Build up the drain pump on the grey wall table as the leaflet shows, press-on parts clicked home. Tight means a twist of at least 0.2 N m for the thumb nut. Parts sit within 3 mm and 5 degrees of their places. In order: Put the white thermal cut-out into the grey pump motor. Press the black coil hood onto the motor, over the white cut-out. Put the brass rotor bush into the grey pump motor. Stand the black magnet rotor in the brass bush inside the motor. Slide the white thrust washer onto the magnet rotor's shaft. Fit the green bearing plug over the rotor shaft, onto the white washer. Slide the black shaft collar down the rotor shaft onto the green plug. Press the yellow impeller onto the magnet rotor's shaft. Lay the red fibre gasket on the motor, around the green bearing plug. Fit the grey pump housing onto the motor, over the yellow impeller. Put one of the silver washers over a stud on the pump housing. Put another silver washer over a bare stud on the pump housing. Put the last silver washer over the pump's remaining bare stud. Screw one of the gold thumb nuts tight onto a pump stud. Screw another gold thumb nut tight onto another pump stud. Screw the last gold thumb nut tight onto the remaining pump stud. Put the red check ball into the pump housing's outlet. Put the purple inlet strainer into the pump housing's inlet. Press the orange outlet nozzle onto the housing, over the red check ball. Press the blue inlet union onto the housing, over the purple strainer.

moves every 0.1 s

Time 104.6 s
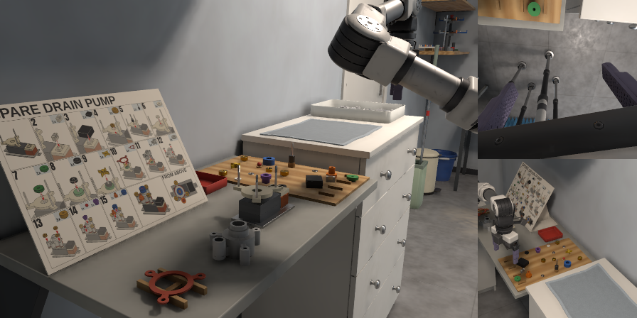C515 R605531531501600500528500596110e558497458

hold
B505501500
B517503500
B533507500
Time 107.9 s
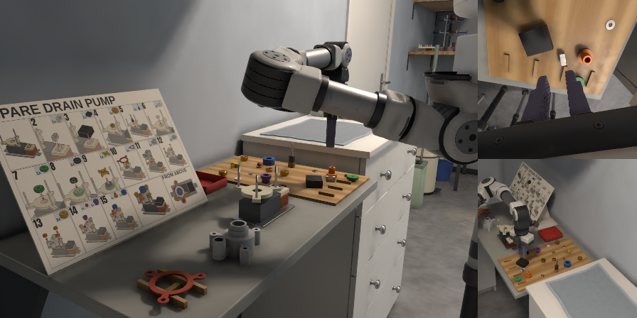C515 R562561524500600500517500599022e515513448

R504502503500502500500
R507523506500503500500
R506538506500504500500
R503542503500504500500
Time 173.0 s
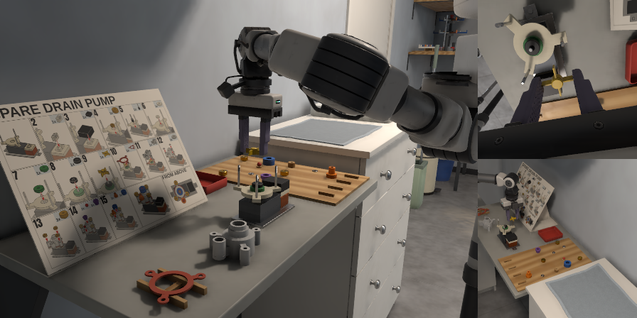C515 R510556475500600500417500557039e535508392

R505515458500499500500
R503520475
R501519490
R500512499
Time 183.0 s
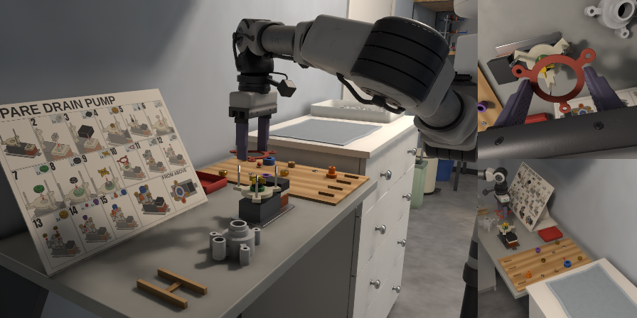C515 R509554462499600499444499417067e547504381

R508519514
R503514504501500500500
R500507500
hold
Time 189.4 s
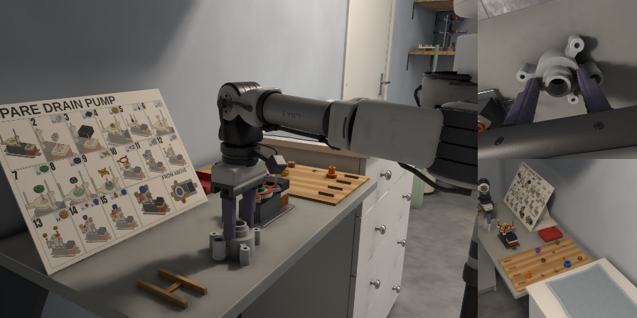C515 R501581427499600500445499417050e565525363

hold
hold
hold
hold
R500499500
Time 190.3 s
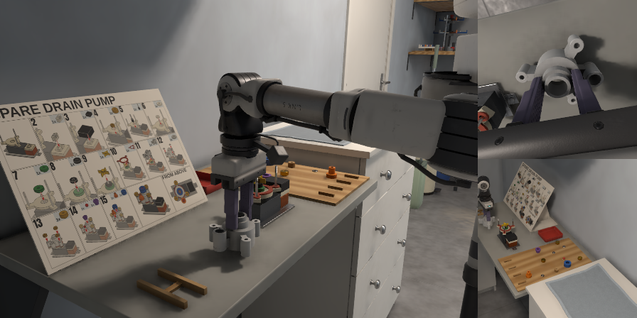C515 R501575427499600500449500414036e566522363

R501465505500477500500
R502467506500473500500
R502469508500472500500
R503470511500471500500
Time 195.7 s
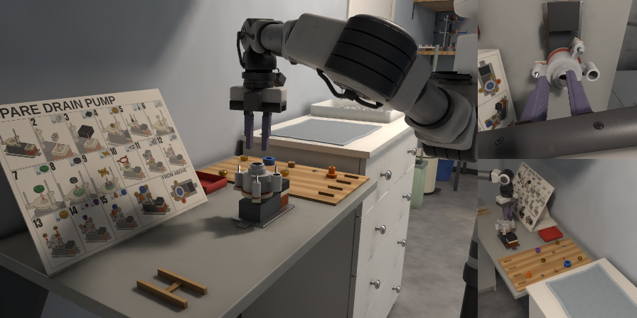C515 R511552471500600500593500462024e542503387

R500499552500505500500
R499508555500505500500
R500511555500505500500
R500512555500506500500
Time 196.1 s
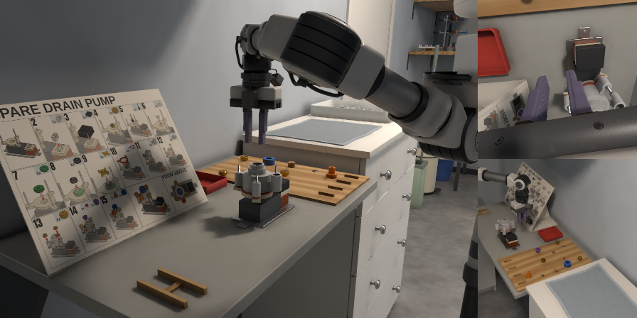C515 R511554496500600499589499455023e530500406

R500512555500506500500e477505549
R499512555501505500500e479508550
R499514555501505501500e483508550
R499515554501505501500e486509551
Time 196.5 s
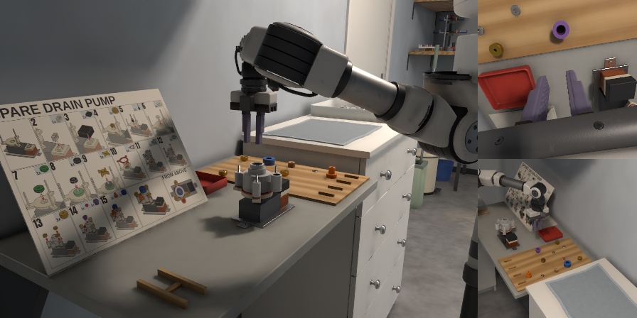C515 R510560519500600499585499448023e521503427

R500519552501506500500
R499523550501506500500
R499529544501505501500
R500535534501503501500
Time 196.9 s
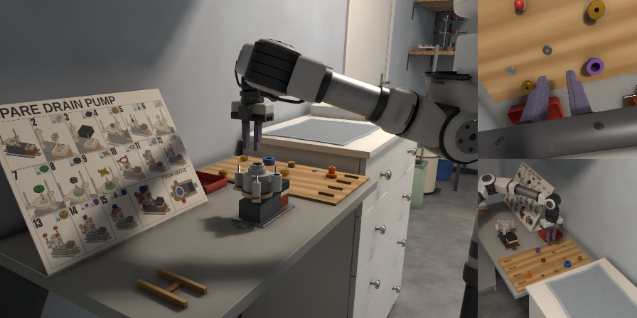C515 R510570539500600499581499442023e517508447

R500534521500502500500
R499527509
R499517503
R500508500
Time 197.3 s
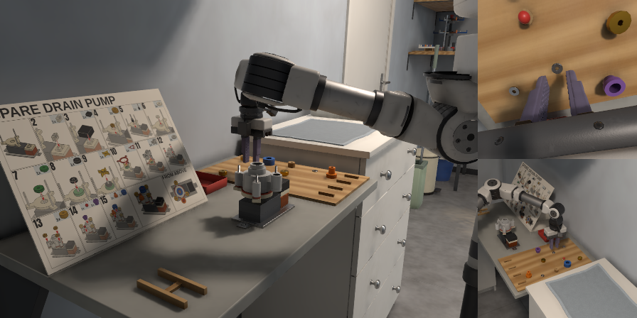C515 R510580543500600499580499441023e516514453

hold
hold
hold
R500504500
R500509500
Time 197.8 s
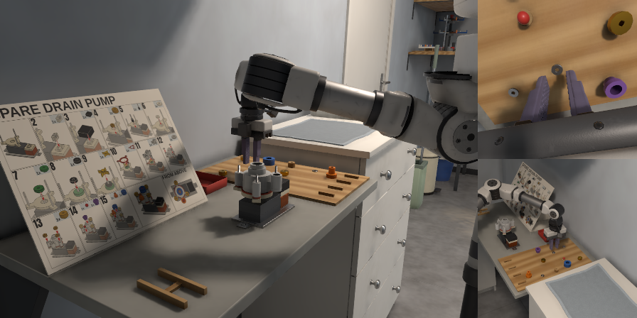C515 R510581543500600499581499441023e515514453

R501515501
R501517501501500501500
R501514500
R500509500
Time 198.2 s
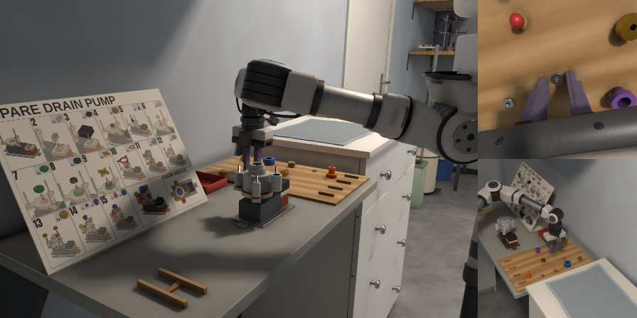C515 R511587543499600500580501441023e515517453

R500505500
hold
hold
R500500500500500500485
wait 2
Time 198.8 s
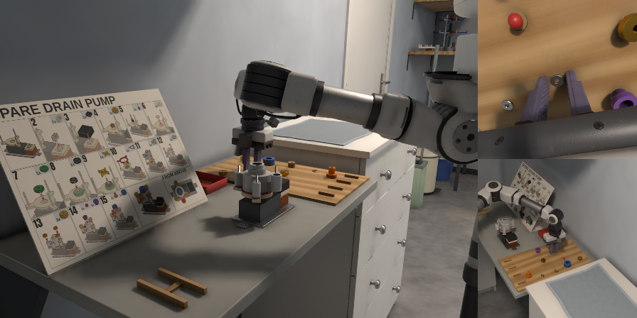C515 R511588543499600500580501441023e515518453

hold
hold
hold
R500498500
R500492499
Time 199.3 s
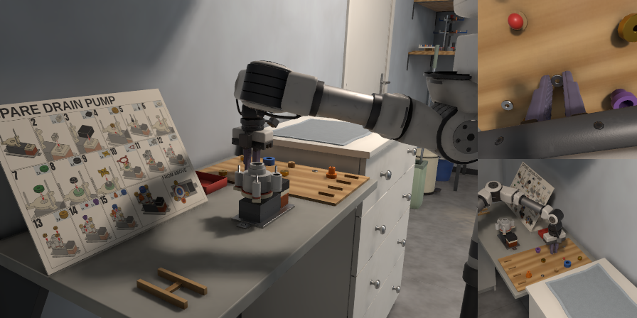C515 R511588543499600500580501441015e515518453

R500484498
R500474491500499500500
R499466481500498500500
R499465468500496499500
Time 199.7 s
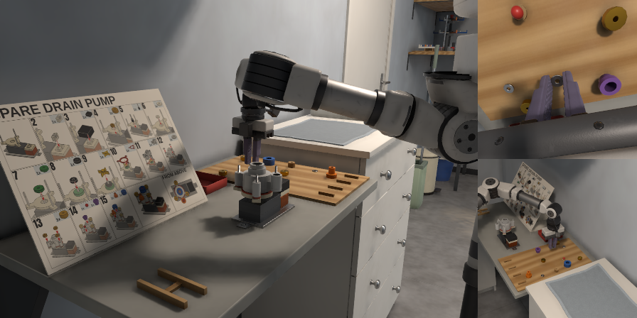C515 R511578539499600500581501442015e516512449

R500468459499495499500e505484460
R500474453499494500500
R500479450499494500500
R499483447500494500500
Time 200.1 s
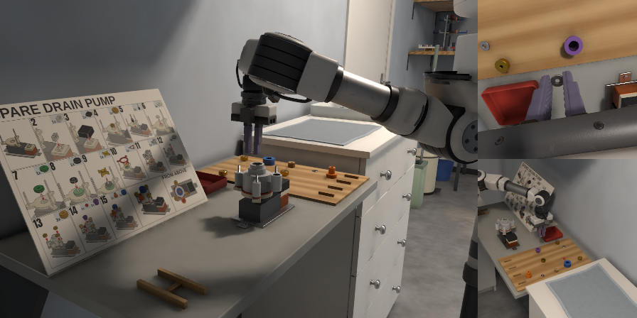C515 R510566521499600500586501449015e519505430

R499485446500494499500
R499485446499494499500
R500485447499494499500e521496452
R500486447500494500500
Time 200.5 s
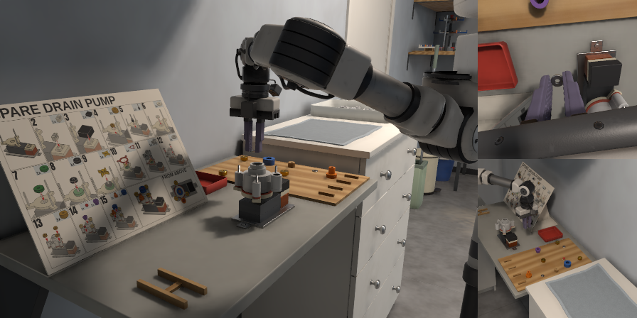C515 R510560498499600500590501456015e527502409

R499486447500494500500
R499485447499493500500
R500485447499494499500
R500487446499494499500e533504460
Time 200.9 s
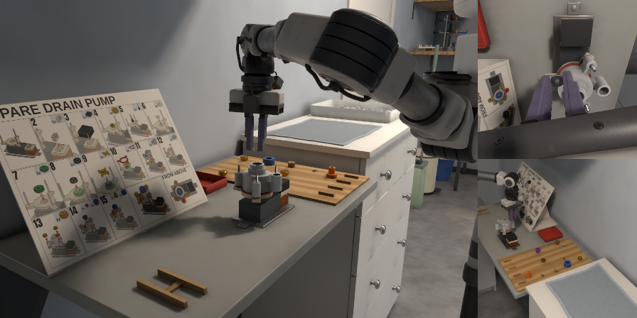C515 R510554476499600500594501465015e540501390

R499492447500494500500e533508463
R499504453500495500500e529511468
R499514462e523513475
R500519478499499500500e512512485
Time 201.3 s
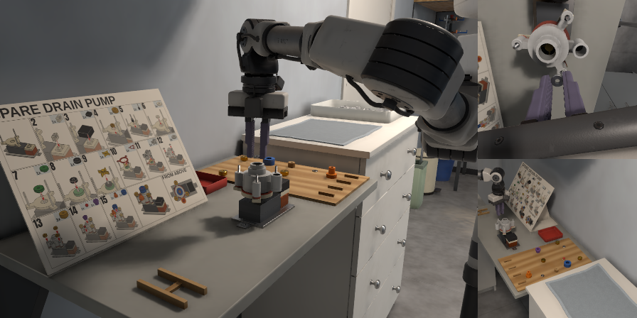C515 R510554456500600500596501471015e552505376

R500518492
R500511499
hold
hold
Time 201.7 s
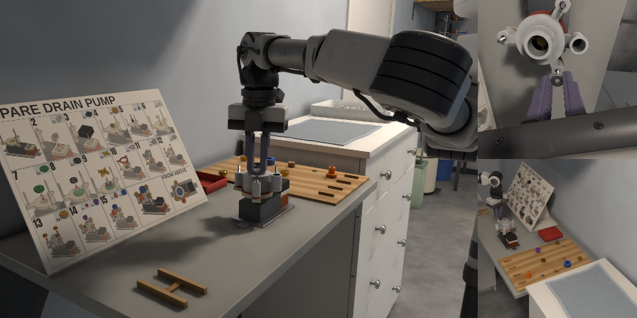C515 R510559454499600499596501471015e553508375

hold
R500502500
R500504500500500499500
R500505500
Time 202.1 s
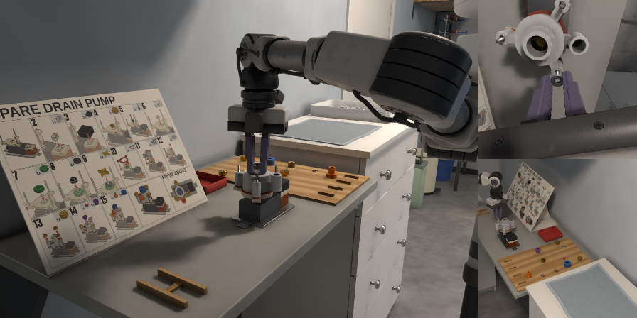C515 R510560454500600499596500471015e553508375

R500505500
R500505500
R500504500
R500503500
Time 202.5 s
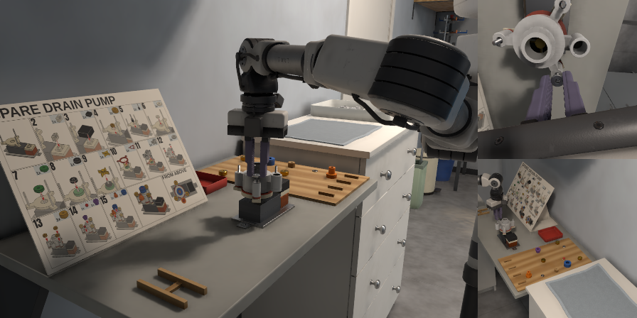C515 R510562454500600499596500471015e553509375

hold
hold
hold
R500503500
R500506500
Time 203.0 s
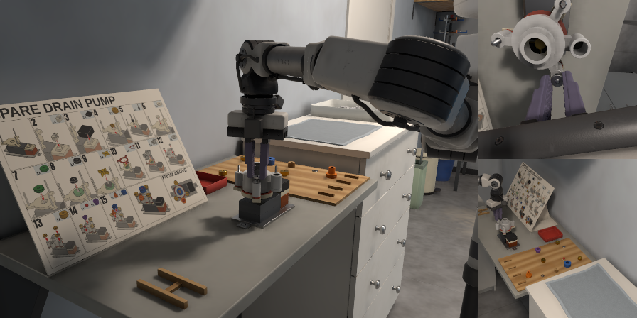C515 R510563454500600499596500471015e552509375

R500507500
R500506500
R500504501
hold
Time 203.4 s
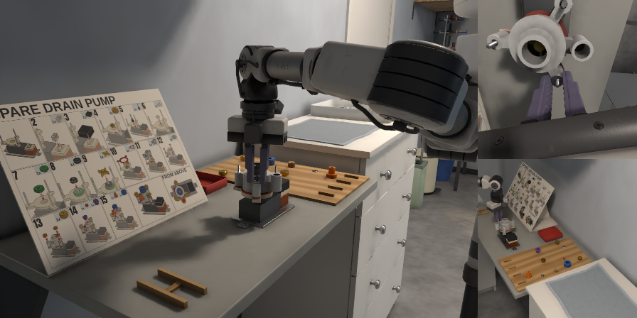C515 R510565454500600499596500471015e552510374

R500500500
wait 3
R500500500501500500510
hold
hold
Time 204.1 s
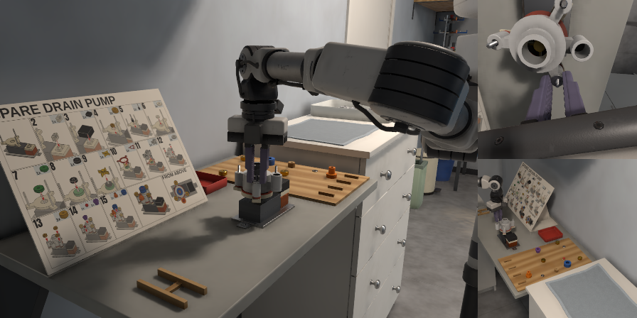C515 R510565454500600500596500471015e552510374

hold
hold
hold
R500496500
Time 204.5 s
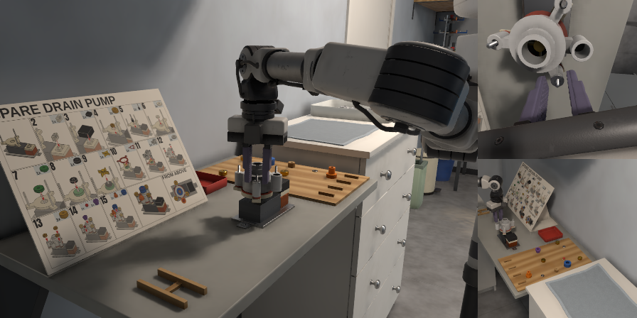C515 R510565454500600500596500471025e552510374

R500489500
R500478502
R499466506
R496466518499502500500
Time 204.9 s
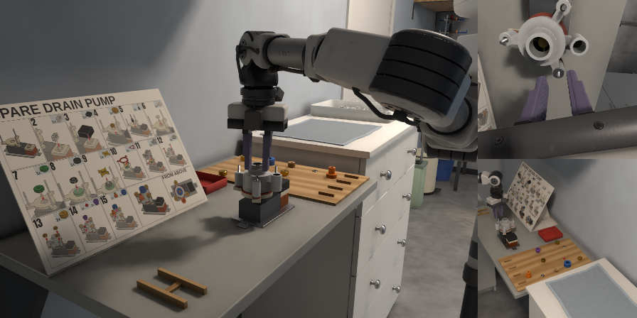C515 R510557455500600500596500471025e553506376

R493477536499505500500
R490492549500507500500e464492537
R489502554500509500500e462497541
R489507554500510500500e463501543
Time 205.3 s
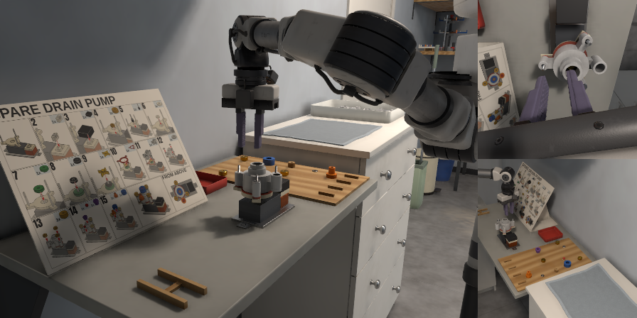C515 R506551473500600500593500462025e540501390

R490509553500510500500
R490510553501510500500
R489510554501511500500
R489510554501511501500
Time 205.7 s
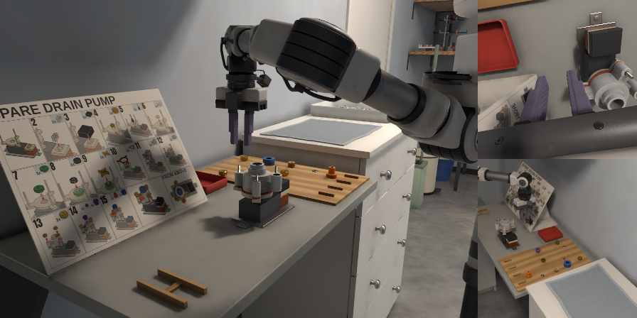C515 R502555496501600500586499449025e527503409

R489510554500510501500
R490510554500510501500
R489510554500510500500
R489511553501510500500e487515551
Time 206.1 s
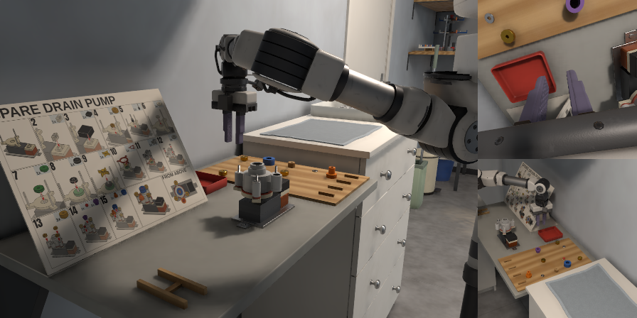C515 R497559518501600499577499437025e519505431

R489512553501510501500
R489516552501510501500
R489520550501510501500
R491527543500509501500
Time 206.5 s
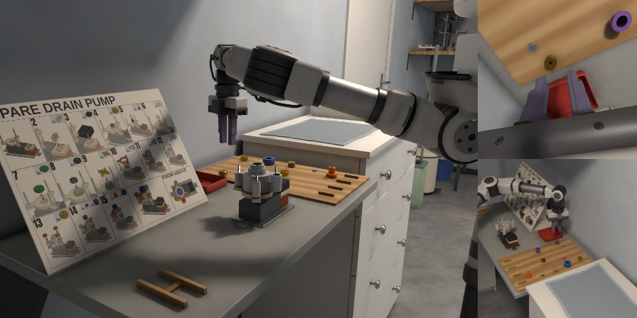C515 R493566540501600499567499426025e516512453

R493534533500506501500
R495533521501504500500
R497527510
R498517502
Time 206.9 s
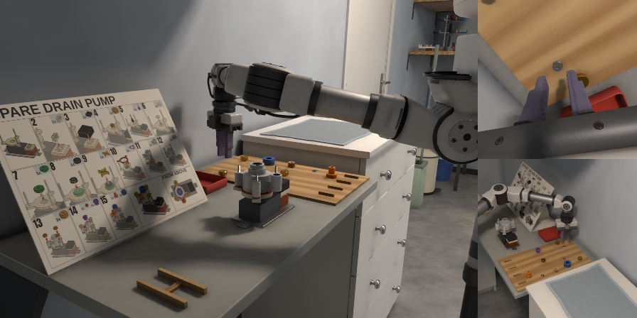C515 R491578550501600499562499422025e516519463

hold
hold
R500500500
hold
R500503500
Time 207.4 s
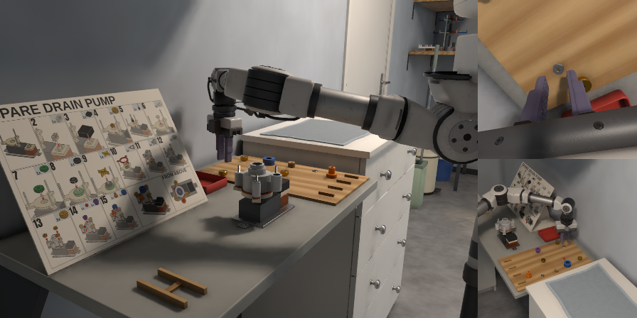C515 R491580550500600500562500422025e516520463

R501507500
R501512499
R501516499
R501516500
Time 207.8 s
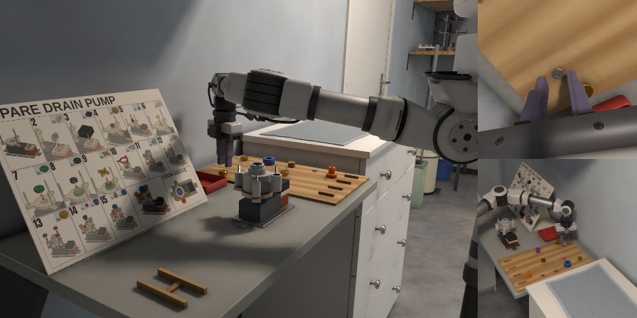C515 R491585550500600500562500422025e515522463

R500512500
R500507500500500501500
hold
hold
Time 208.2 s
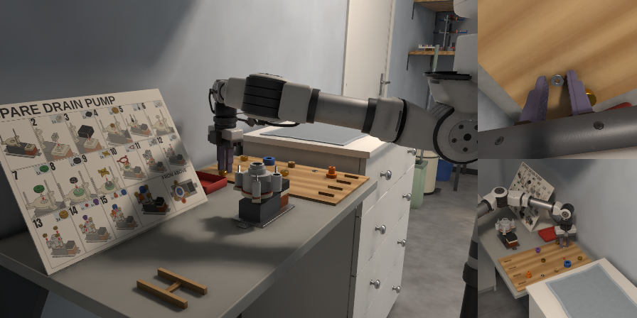C515 R491588550499600500562500422025e515524463

hold
R500500500500500500483
hold
hold
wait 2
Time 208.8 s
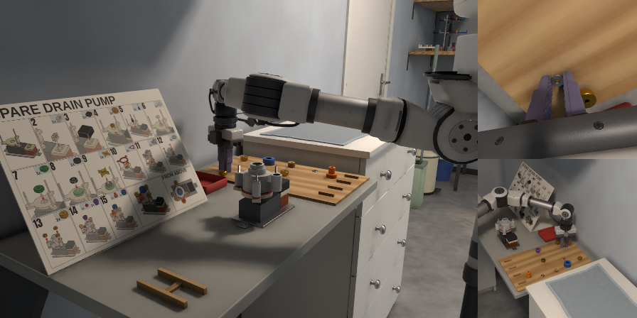C515 R491588550499600500562500422015e515524463

hold
R500496500
R500489500
R500478498500501500500
R501466493500503500500
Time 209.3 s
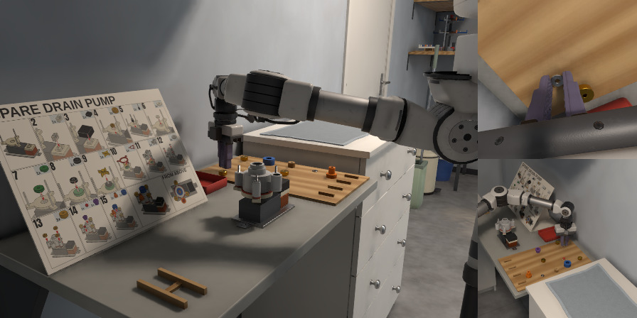C515 R491584550499600500562500421015e515521462

R502461483499507500500
R503463471499512500500
R504469462500516499500
R505475457500518499500
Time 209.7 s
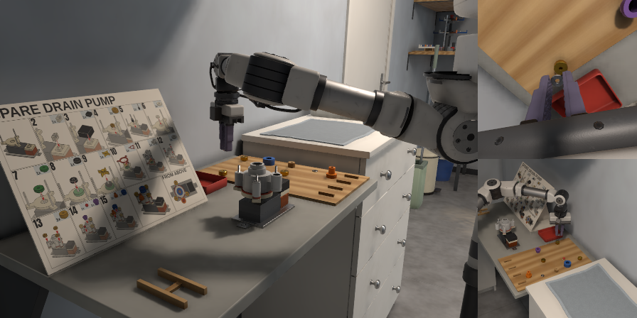C515 R493569539499600500549500413015e516513451

R506480455499519500500
R506484454499519500500e503496456
R506486453499519499500
R505487453499519499500
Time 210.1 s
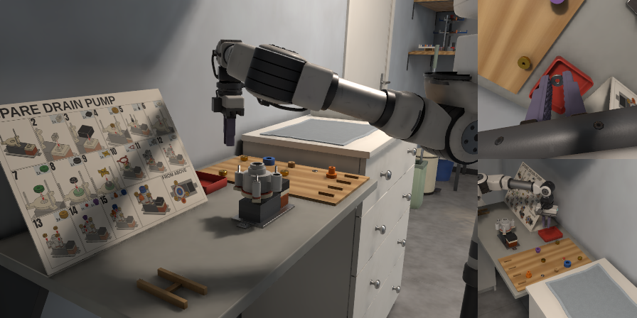C515 R495561520499600500523500403015e517511432

R506487452499519499500
R506487452500519499500
R506487453500518499500
R505487453499518500500
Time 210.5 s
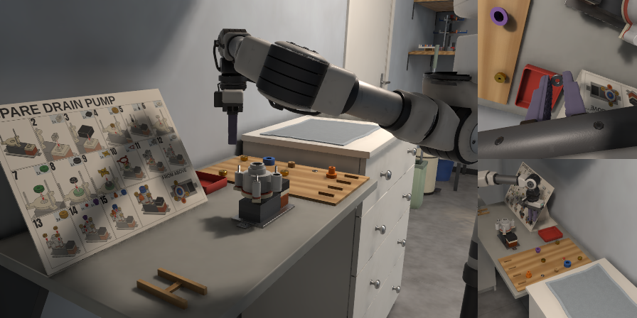C515 R498555500500600500496500400015e522510414

R506488453499519500500
R506490452499519500500
R505499454500516499500
R505510459500512499500e521506465
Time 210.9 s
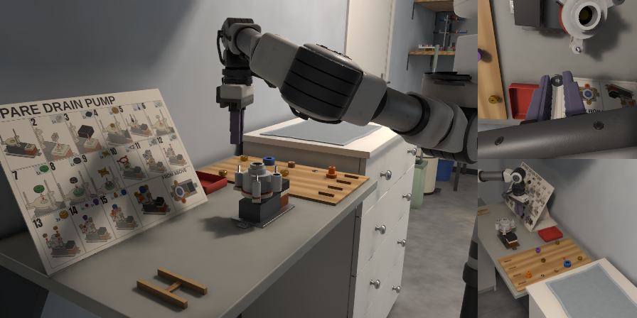C515 R500551483499600500473499404015e530512397

R504518471499508499500e518501474
R502519485499504500500e510501486
R500515496
hold
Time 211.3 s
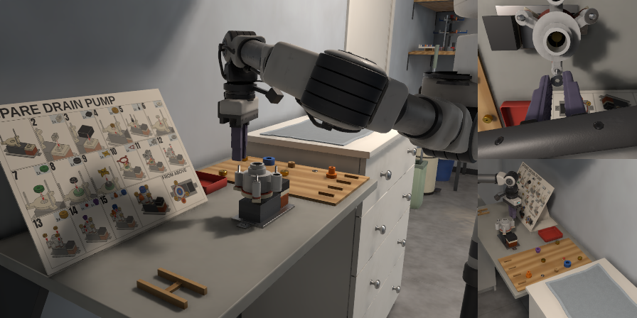C515 R501559472500600499463499407015e535513390

hold
R500500500
hold
R500501500
R500503500
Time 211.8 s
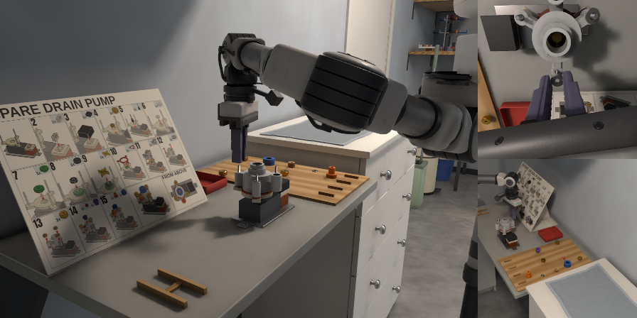C515 R501559472500600499463499407015e535513390

R501504500501500500500
R500505500
R500504500
R500505500
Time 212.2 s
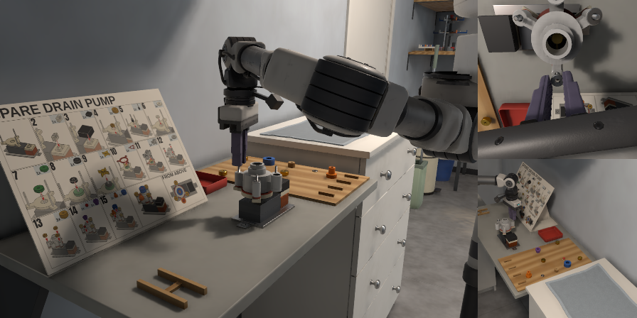C515 R501561472500600500463500407015e535515389

R500504500
hold
hold
hold
R500503500
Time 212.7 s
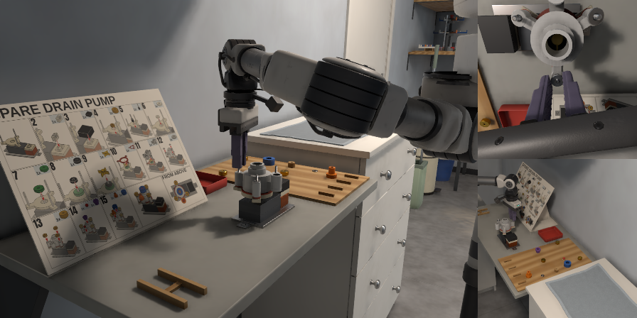C515 R501562472500600500463500407015e535515389

R500507500
R500508500
R500506500
R500503500
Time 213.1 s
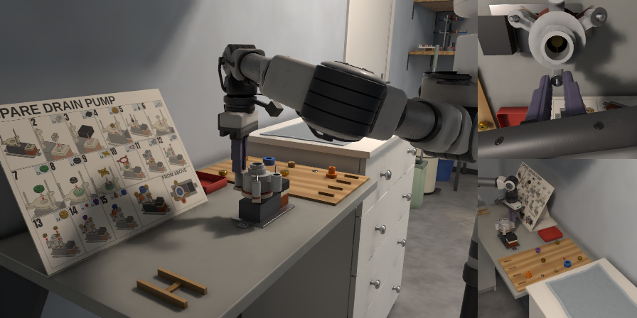C515 R501565472500600500463500407015e535516389

hold
hold
R500500500500500500510
hold
hold
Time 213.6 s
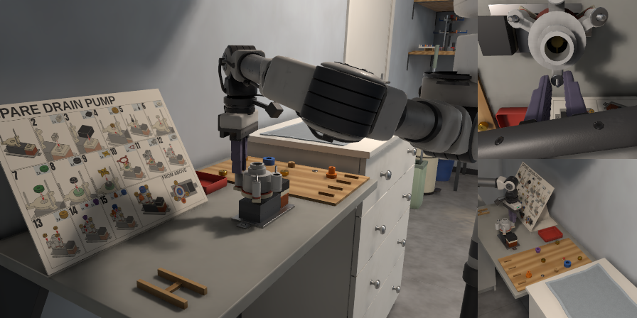C515 R501565472500600500463500407024e535516389

hold
R500496500
R500489500
R502478502
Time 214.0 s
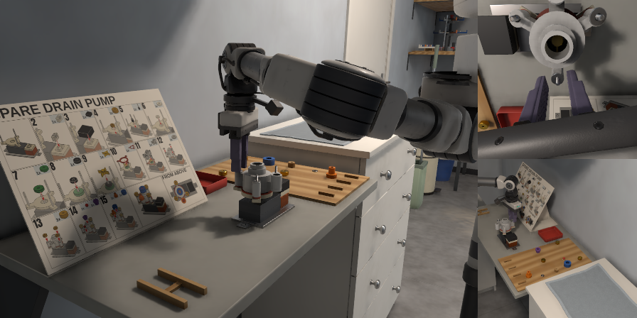C515 R501563472500600500463500407025e535515389

R504467505
R511467515500501500500
R521477529500502499500
R529491540499503499500
